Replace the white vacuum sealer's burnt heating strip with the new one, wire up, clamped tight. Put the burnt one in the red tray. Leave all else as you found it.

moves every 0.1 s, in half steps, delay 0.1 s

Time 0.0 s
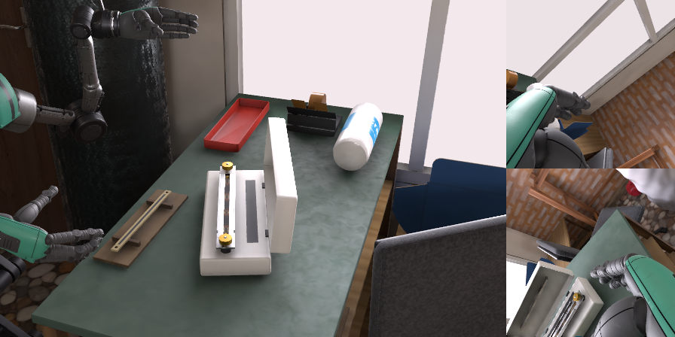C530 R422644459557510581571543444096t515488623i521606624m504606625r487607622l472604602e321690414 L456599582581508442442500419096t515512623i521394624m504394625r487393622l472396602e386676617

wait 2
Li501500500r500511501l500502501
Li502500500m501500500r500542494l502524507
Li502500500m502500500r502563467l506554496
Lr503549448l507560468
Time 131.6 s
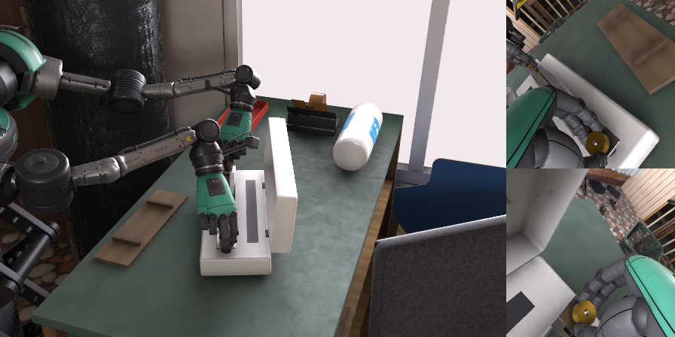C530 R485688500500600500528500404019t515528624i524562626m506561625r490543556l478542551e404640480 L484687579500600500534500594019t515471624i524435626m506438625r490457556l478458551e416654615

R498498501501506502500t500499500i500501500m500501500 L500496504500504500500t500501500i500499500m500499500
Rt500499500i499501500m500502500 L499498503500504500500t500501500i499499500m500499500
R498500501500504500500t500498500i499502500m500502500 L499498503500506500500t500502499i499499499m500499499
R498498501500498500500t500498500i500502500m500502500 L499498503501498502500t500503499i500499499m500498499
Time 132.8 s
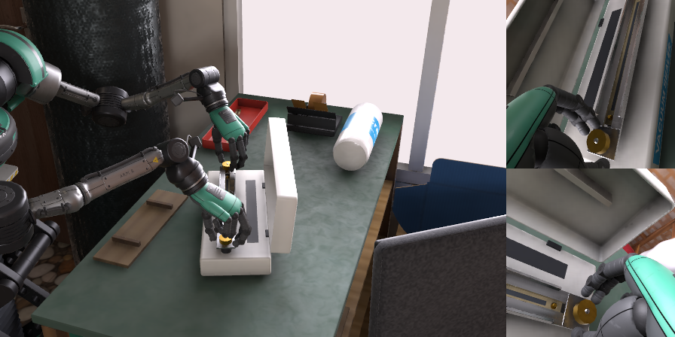C530 R485687500499600499599501488036t515521624i524572625m506572626r490541562l479539558e394641453 L484687580499600501426499567035t515478625i524428625m506428625r490459563l479461558e400672631

R502498499504398498500r500500502 L499498498500398500500l500500501
R502496499504402498500r500500502 L498500496500402500500r500501501
R502498499504402498500t500504500i500496500m500496500r500499502 L498502496501404502500t500496500i500504500m500503500r500501501
R503500501502400499500t500505500i500495500m500494500 L499502498501402502500t500494500i500505500m500505500
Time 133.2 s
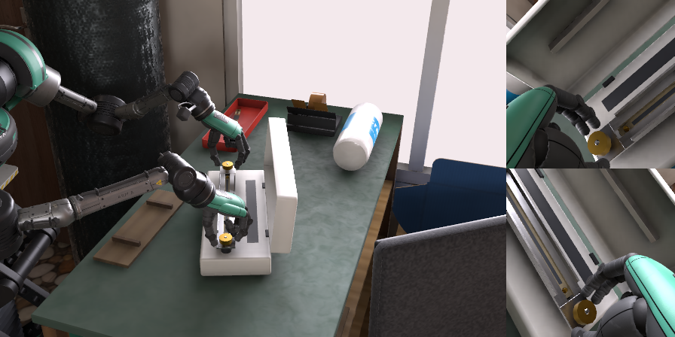C530 R485687500499600499583501556035t515522624i524572625m506571626r490541565l479539559e391641448 L483687579501600500400501503034t515478625i524428626m506428625r490459565l479461560e398677628

R503500501502402499500t500505500i500495500m500494500r500500501 L499502498501402502500i500506500m500505500
R499502503502430499500t500505500i500495500m500494500 L499502498503430501500t500495500i500506500m500505500
Rt500504500i500495500m500494500 Lt500500499i500506500m500505500
R498500501499498498500t499500500i500495500m500494500 L500500500501498502500i500506500m500505500
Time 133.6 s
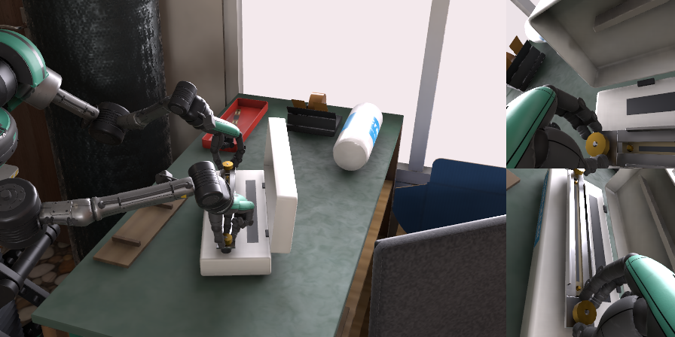C530 R485688500499600500540500592023t515527625i524565626m506564626r490540566l479539559e397643459 L484687579501600499414500449023t515474625i524436626m506435625r490460566l479461560e402678616

R500498500t500504499i500498499m500498499 Li500501500m500505500
R500500500500506500500t501511497i499496498m500496497r500500498l500501499 L497500499501506502500m500505500
R499500498500508500500t502518495i499494498m500494496r500500497l500500497 L497500499501508502500t500500501i499500499m500502500
R499498498500536500500t502519495i499493498m499492497r500500497l501500497e480496463 L497500499500536500500t500494499i499507498m500502498
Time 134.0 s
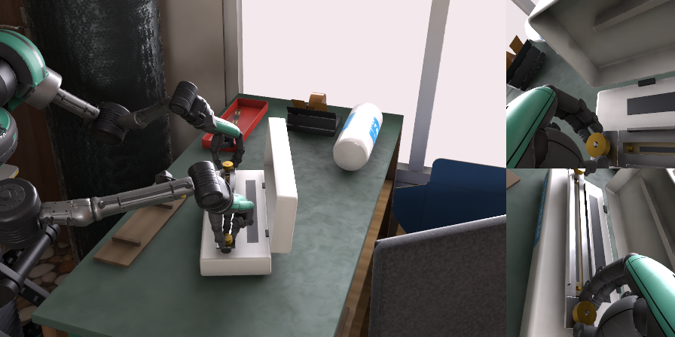C530 R485688501500600500543500590021t515527624i524563625m506562625r490540565l479539559e397643459 L484687579500600500413500452022t515475624i524436626m506439626r490460566l479461560e402677616

R498498501498570501500t502518495i499492498m499492497r500500497l501501497 L498500501500570500500t501488497i499510497m500505497r500500497l500500498
R496498502498592501500r500500497l501501498 L499498503500592500500t501485496i498511497m500507497l501500497
R496498502500596500500r500500497l500500498 L499498503498596501500t501484496i498512497m500508497r500500497
R498498501499596498500t503517495r500500497l500500498 L499496503497596499500t501485496r500500497l501499497
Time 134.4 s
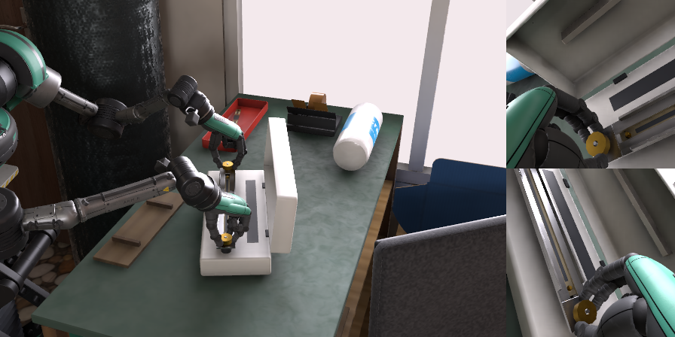C530 R485688500499600499580501560019t514529624i524563625m506562625r490540561l479540555e392642450 L484687579499600501400499498019t515473624i524437626m506440625r490460563l479461557e399678624

R498498501499598498500 L499498503497598499500m499507497r500500497
R498498501500602500500t504517495r500501497l500501498 L499498503498602501500r500500497l500500498
R498500501498608501500 L499498503498608501500i497513496r500500497l500500498
R500500500498612501500 L499496503497612499500
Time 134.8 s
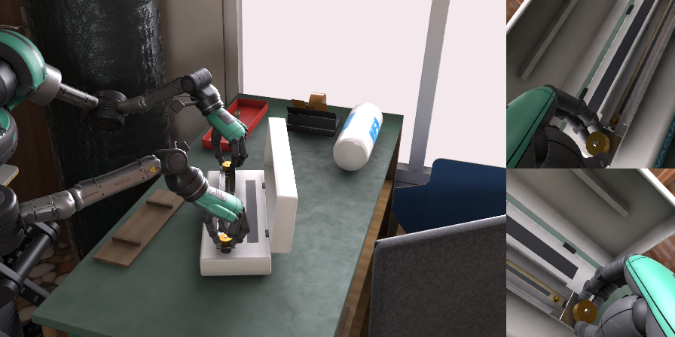C530 R485688500500600501600500494019t515529624i524564625m506562625r491541558l479540552e392639448 L484687579499600501422499563018t516472624i525437626m506440625r490460560l479460554e398674631

R500498500498616501500i498491497r499501499l500501499 L499496503497614499500r500499498l500499498
R498498501498616501500 L501498502500614500500
R498498501496616502500e544494614 L501498502500616500500
R498498501496610502500r500502499 L501496502498610501500t499487496r499499499l500499499
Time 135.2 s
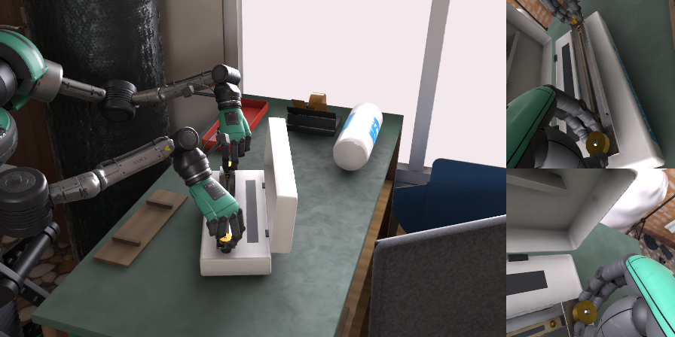C530 R485688500501600501566501425019t515529624i524563625m506561625r490542556l478542551e400640463 L484687579500600501491499600018t516472624i525437626m505440625r490459557l479460552e407665626

R498498501496576502500 L500496504498574501500
L500496504500532500500
R498498501 Li497514495r500499499
hold
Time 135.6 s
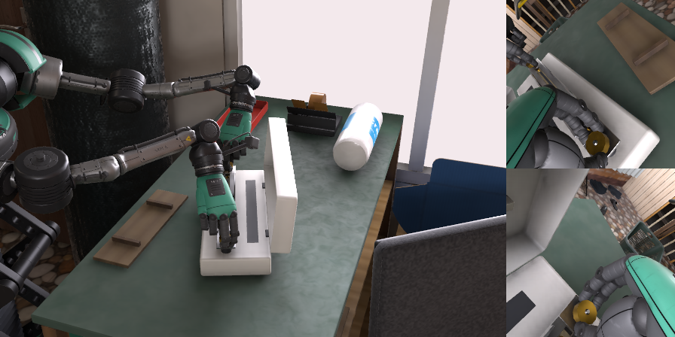C530 R485688500500600500528500404019t515529624i524563625m506561625r490543556l478542551e404639480 L484687579500600500533500594018t516471624i525437626m505439625r490458557l478459551e416654616

Rt503514496i499493498m500495498 Lt500490497i498511496m500506497
R498498501500502500500t501505499i499497499m500498499 L500496506500502500500t500496499i499504499m500502499
R498498501500504500500t500499500i500501500m500501500 L498496505502504499500t500501500i500499500m500499500r500501500
R498498501500506500500t500499500i500501500m500501500 L498496505502504499500i500499500m500499500
R498498501500506500500t500499500i500502500m500502500 L500496504500506500500t500502500i500499500m500499500
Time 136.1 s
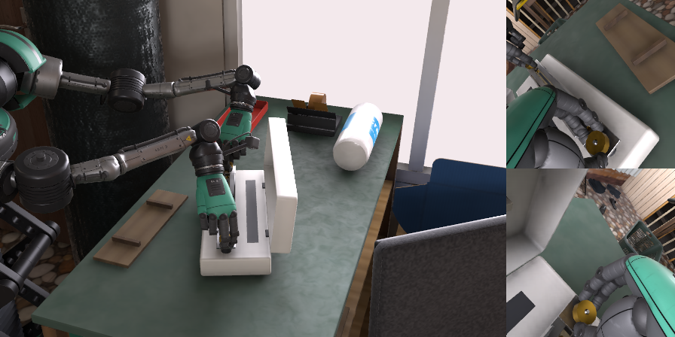C530 R485688500500600500527500404021t515527625i524564625m506562625r490543556l478542551e405639480 L484687579500600500535500594020t516472624i525435626m505438625r490458556l478459551e416653615

R498498501500506500500t500498500i500502500m500502500 L499498503501506502500t500503500i500499500m500499500
R498498501500500500500t500495500i500505500m500506500r500499501l500500501 L499498503501500502500t500506500i499496499m500495499r500500501l500500501
R500498500500462500500t500495500i500506500m500508500r500498504 L499498503502462499500t500506500i499492498m501491499r500501502l500500503
R502498499500420500500t501497500r500499503l501498505e478500405 L499498503502418499500t500503500i499495499m501491499r500501506l500501503
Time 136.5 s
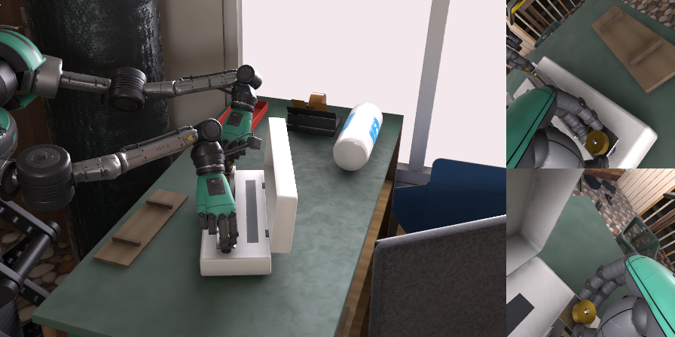C530 R485688500500600500524500403027t514524625i524567625m506566625r490543556l478542551e405639481 L484687579500600500537500593027t516475624i525432626m505434626r490458557l478459551e417652615

R499498498501392502500r500498506l500499503 L496498502500392500500t500501501i499498500m501496500l501503504
R497498499501384502500r500500504l501497504 L496496500500384500500i499501500l501502503
R497500499503380501500r500500504l501498503e452500399 L496498500500382500500m500501500r500500502l500500502
R500498500502380499500r500500502l501499503 L497498499500382500500i500501500m500501500r500500502l500500502
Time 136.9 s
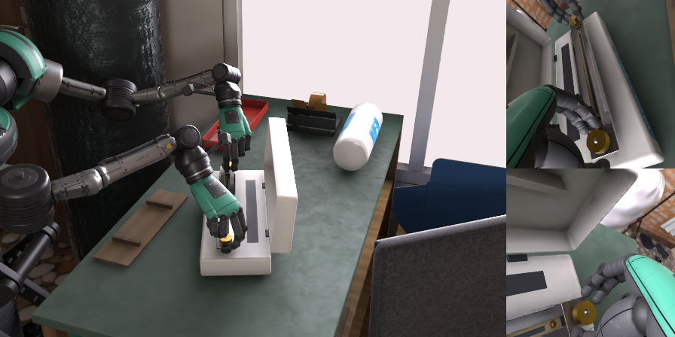C530 R485687500499600499579500438036t515521625i524572625m506572625r490541562l478540556e399639462 L484687580500600501472499596036t515479624i524427625m506427625r490460562l479461556e406666628

R502498499504386498500r500500502 L499498498497386499500r500500502e463536515
R502500499504392498500r500500502e472502458 L499500498497392499500r500500502l501500502
R502500499504396498500l500501501 L499500498500398500500r500500502
R503496501502400499500r500499501 L499498498501402502500
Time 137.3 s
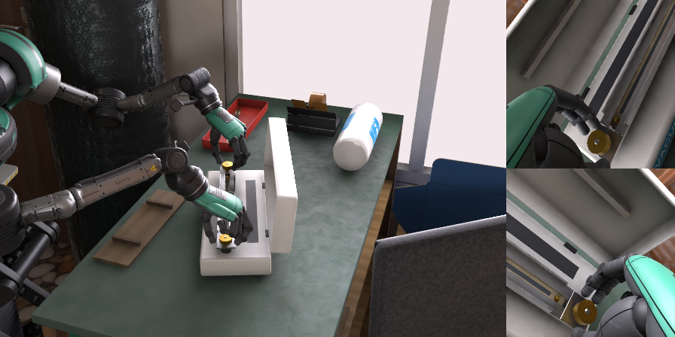C530 R485688500499600499599501514036t515521625i524572625m506572625r490541565l479539558e391640448 L483687580500600500411500546036t515479625i524428625m506428625r490460565l479461558e398674632

R500498500502404499500t500503500i500498500m501497500 L498500496501404502500t500496500i500503500m500502501l500500501
R501498502502404499500t500506500i500495500m501495500 L499502498501404502500t500494500i500505500m500504501
R503502501502402499500m500495500 L499502498503402501500i500505500m500505500
R501502502502426499500t500505500i500495500m500495500 L499502498503426501500t499495500i500505500m500506500
